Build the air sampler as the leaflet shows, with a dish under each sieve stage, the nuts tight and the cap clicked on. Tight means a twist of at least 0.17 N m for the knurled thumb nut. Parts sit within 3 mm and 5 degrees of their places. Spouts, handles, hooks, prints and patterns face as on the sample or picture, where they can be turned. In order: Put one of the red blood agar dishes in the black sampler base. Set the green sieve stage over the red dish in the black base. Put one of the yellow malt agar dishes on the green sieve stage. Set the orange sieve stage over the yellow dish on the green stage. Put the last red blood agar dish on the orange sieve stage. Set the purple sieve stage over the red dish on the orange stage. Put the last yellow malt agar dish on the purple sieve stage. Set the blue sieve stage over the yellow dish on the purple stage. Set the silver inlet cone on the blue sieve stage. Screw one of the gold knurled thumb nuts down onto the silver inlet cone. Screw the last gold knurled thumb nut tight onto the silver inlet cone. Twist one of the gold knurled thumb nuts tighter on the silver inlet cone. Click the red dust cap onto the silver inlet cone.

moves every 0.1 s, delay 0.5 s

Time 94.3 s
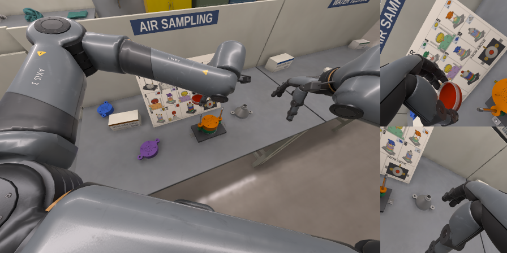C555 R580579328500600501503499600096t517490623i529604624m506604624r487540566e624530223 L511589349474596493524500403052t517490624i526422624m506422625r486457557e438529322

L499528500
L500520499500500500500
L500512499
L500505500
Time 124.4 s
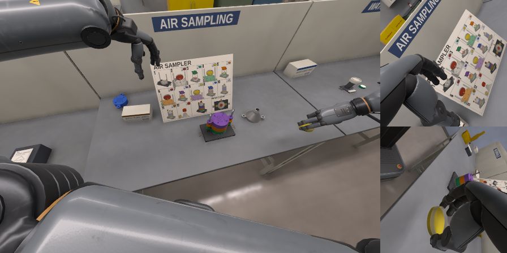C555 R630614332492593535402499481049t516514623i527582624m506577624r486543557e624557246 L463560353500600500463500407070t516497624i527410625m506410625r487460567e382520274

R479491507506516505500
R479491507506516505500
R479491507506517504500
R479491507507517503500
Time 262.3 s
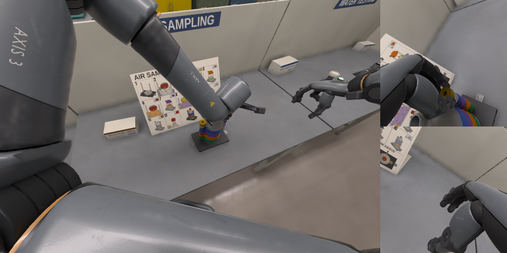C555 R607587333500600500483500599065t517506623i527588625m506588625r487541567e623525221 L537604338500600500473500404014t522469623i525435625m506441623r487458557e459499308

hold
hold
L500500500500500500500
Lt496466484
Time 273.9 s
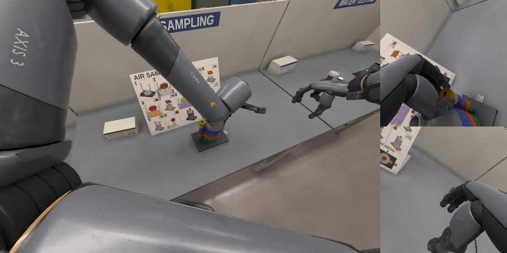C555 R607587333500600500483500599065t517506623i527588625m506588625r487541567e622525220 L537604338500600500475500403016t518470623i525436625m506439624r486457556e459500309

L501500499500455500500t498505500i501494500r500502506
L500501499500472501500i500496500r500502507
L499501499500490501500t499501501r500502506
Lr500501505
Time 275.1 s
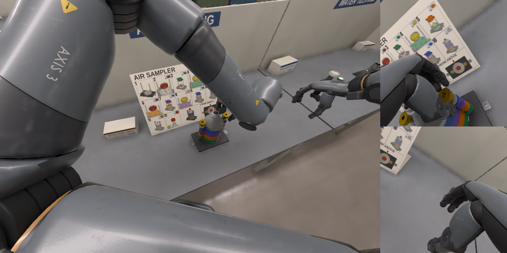C555 R607587333500600500483500599065t517506623i527588625m506588625r487541567e622525220 L538604338500600500545500411034t517479624i526428625m506428624r487460566e474504307

Lt499501500i499507500m500505500
Lt500492498i500505498m500503498
Lt502476492i499511495m500509495r500500498
Lt504463484i499517492m500515492r500500497
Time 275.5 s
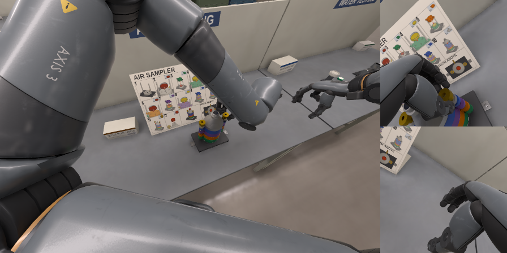C555 R607587333500600500483500599065t517506623i527588625m506588625r487541567e622525220 L538604338500600500545500411024t517473624i525433625m506432625r487460566e474504307

Lt505460481i498520492m500517492
L499499500500505500500t504462482r500500497e498495498
L499499500500515500500r500500497
L499499500500523500500
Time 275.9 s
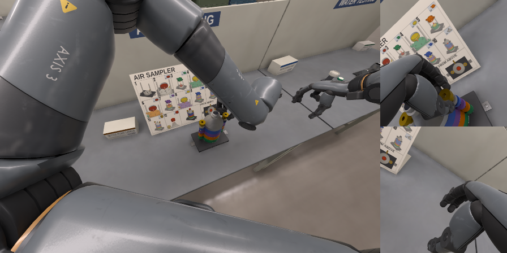C555 R607587332500600500483500599065t517506623i527588625m506588625r487541567e622525220 L538604338500600500545500411020t517473624i525437626m506437625r487460566e474504306

L499499501500526500500r500500497
L500499501500526500500
L500499501500525500500e481494502
L499499501500522500500t498464483r500499498
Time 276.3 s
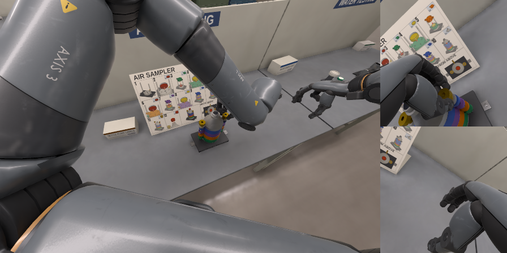C555 R607587333500600500483500599065t517506623i527588625m506588625r487541567e622525220 L538604338500600500543500409016t518470623i525437624m506437624r487460563e474503306

L499499500500516500500
L500499501500511499500
L500499501500509499500t497463483r500499499
L501499501500509500500
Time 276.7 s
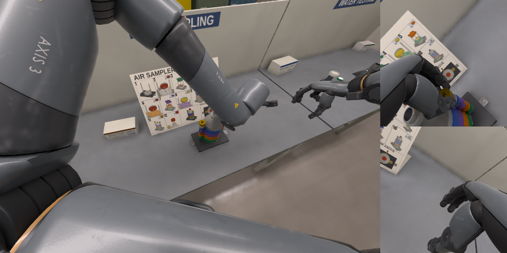C555 R607587333500600500483500599065t517506623i527588625m506588625r487541567e622525220 L538604338500600500509500400015t522469623i525438625m506438624r487460560e467501308

L501499501500509500500
L501499501500507500500
hold
Lt496463482i498522491m500513493r500499499
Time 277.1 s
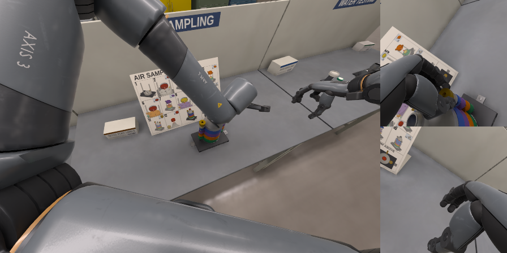C555 R607587333500600500483500599065t517506623i527588625m506588625r487541567e622525220 L538605338500600500484500401015t521469623i525437625m506439624r487459558e461500309

hold
hold
L502499501501509500500e495499499
L502499501501515500500
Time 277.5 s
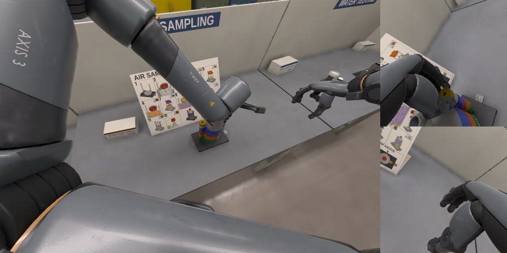C555 R607587333500600500483500599065t517506623i527588625m506588625r487541567e622525220 L538605338500600500473500404015t521470623i525437625m506440623r487458557e458500309

L502499501500512500500
Lt497464483i498520492m500516493
hold
hold
L499500501500500500500
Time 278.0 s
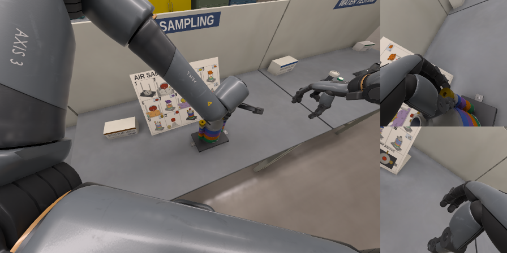C555 R607587333500600500483500599065t517506623i527588625m506588625r487541567e622525220 L538604338500600500466500406016t520470623i525437625m506438624r486457556e457500309

hold
hold
L498500501
L498500502500500500500t498477491i499511496m500511495
L497500503500498500500t500496499i500502499m500503499
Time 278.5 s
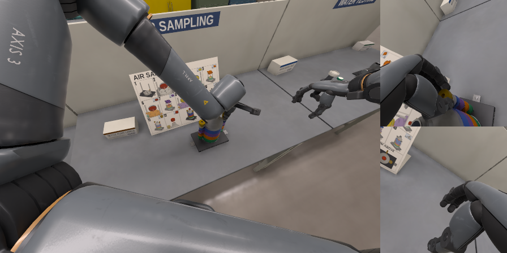C555 R607587333500600500483500599065t517506623i527588625m506588625r487541567e622525220 L538604338500600500459500409015t518469623i525438624m506437624r486457556e455500310

L496499504500495500500t501501500i500498500m500500499
L496499503499493500500t500501500i500498500m500499500
L497498502500491500500t499501500i500498500m500498500
L498494502500490500500t499501499i500498500m500497500
L499484501500489500500t499506499i501493500m500493500r500501503
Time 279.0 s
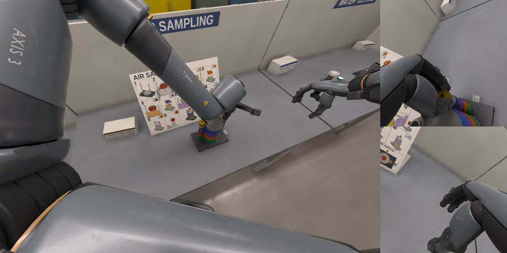C555 R607587333500600500483500599065t517506623i527588625m506588625r487541567e622525220 L538604338500600500460500408015t517469623i525440624m506436625r486457556e455500310

R500500499 L498469498500490500500t499507499i501491500m500493500r500502506e498482486
R501500499 L493465496500490500500t499506500i501493500m500495500r500502507e494478483
L487476493500486500500t500502501r500502507
L482489492500483500500
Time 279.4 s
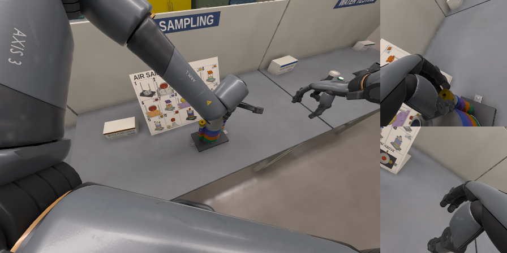C555 R607587333500600500483500599065t517506623i527588625m506588625r487541567e622525220 L538604338500600500469500405021t518473624i525436625m506435624r486457556e457500309

L481495493500482500500r500500503
L481497493499482501500t500499500
L482498493499482501500r500500501
L482500492500482500500e503494493
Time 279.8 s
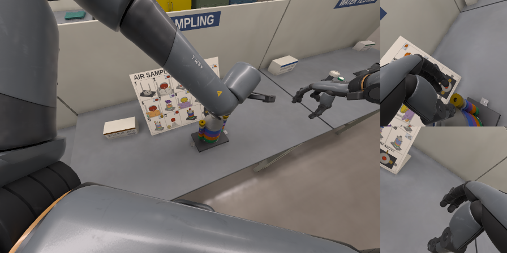C555 R607587332500600500483500599065t517506623i527588625m506588625r487541567e622525220 L536593338500600500484500401036t517480623i526428624m506428624r487459561e455494304

L481502492500482500500
L481504492500482501500
L481505493500482501500
L482507493500482500500
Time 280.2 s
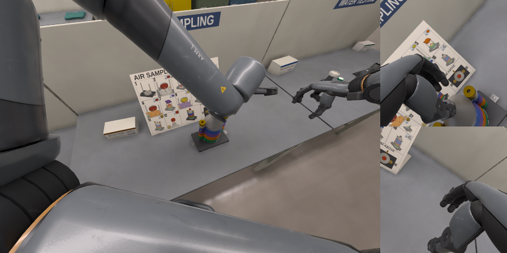C555 R607587332500600500483500599065t517506623i527588625m506588625r487541567e622525220 L528589335500600500510500401036t517480624i526427624m506427624r487460566e454490301

R499500501 L483511494500484500500
L486516495500487500500
L491522496500491500500
L495525498e513509506
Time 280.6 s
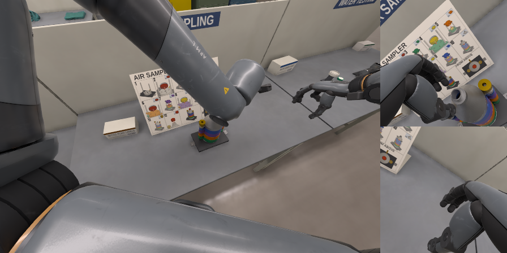C555 R607587332500600500483500599065t517506623i527588625m506588625r487541567e622525220 L520590332500600500537500407036t517479624i526427624m506427624r487460567e455488299

L498521500500499500500e512508504
L500514500
hold
hold
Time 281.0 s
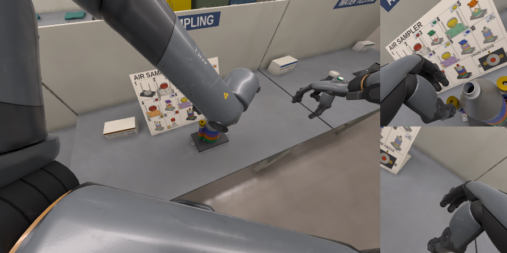C555 R607587333500600500483500599065t517506623i527588625m506588625r487541567e622525220 L513595329500600500558500419036t517479624i526427624m506427624r487460567e457489300

hold
hold
L500500500t500495500i500504500m500504500
Lm500505500
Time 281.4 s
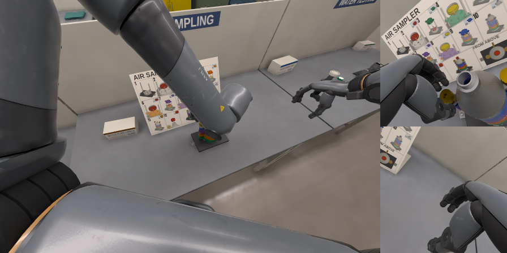C555 R607587333500600500483500599065t517506623i527588625m506588625r487541567e622525220 L512603328500600500561500421036t517479624i526427624m506427624r487460567e461493302

Lt500495500i500504500
Lt500496500i500504500m500505500
Lt500496500i500504500m500505500
Lt500496500i500504500
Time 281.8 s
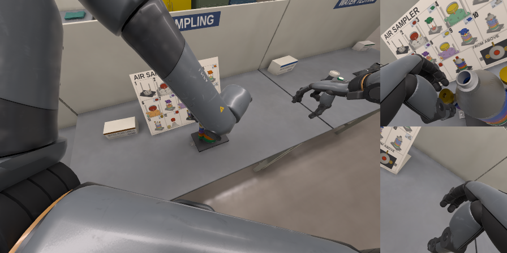C555 R607587333500600500483500599065t517506623i527588625m506588625r487541567e622525220 L512604328500600500561500421036t517479624i526427624m506427624r487460567e461493302

Lt500501500i500504500m500505500
Li500505500m500499500
Lt501488497i500505499m500505498r500500499
Lt503472490i499511496m500511495r500500497
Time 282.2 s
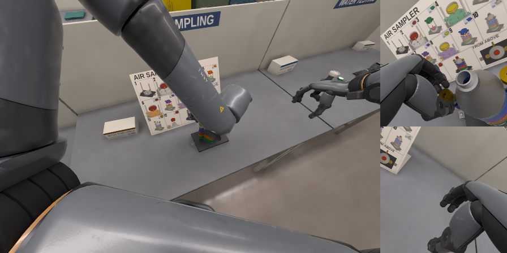C555 R607587333500600500483500599065t517506623i527588625m506588625r487541567e622525220 L512604328500600500561500421024t517473624i525433624m506433624r487460567e461493302

L501500499t504466486i499514494m500515493
R500500499 Lt503472490i499512496m500512495r500500497
L500499500500501500500i499513496m500513495r500500497
L499499501500504500500r500500497
L499500501500509500500m500513494r500500497
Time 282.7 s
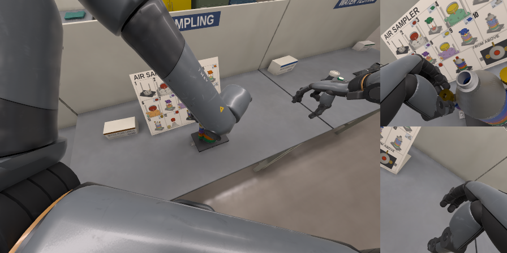C555 R607587333500600500483500599065t517506623i527588625m506588625r487541567e622525220 L512604328500600500561500421020t517473624i525436625m506436624r487460567e461493302

L499500501500514500500t504471488i499514495m500514494r500500497
L500500501500518500500t504467486i499516494m500516493
L500500501500519500500t503464483i499518493m500517492r500499498
R500500501 L501499502500519500500t501463482r500499498
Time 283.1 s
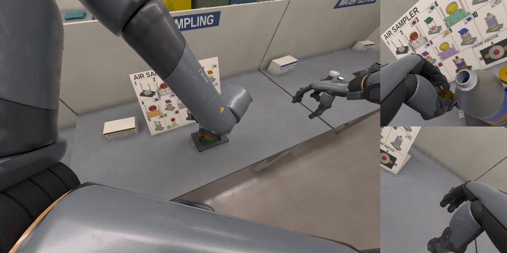C555 R607587332500600500483500599065t517506623i527588625m506588625r487541567e622525220 L512604328500600500561500420017t517470623i525436624m506437624r487460563e461493302

L502500502500519500500e488496498
L502500502500518500500r500499499
L500500501500513501500
R500500500 L499499501500509500500t498464483r500499499
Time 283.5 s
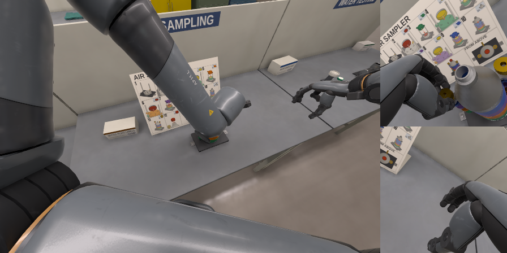C555 R607587332500600500483500599065t517506623i527588625m506588625r487541567e622525220 L511604328500600500545500411016t520470623i525437624m506438624r487460559e458492302

L499500501500507500500
R499500501 L499500501500506500500
L498500501500506500500
L498500501500506500500t496464483
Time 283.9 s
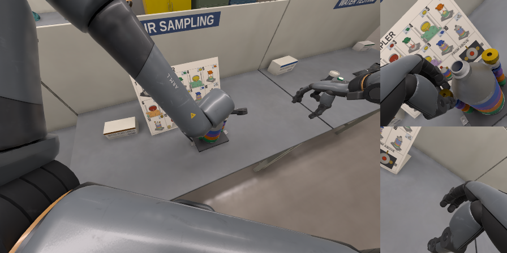C555 R607587333500600500483500599065t517506623i527588625m506588625r487541567e622525220 L512604328500600500519500402015t522469623i525438624m506438624r487459557e452491302

hold
hold
L497499501500501500500t496469487i499512496m500516493
Lt498487496i500505498m500507497
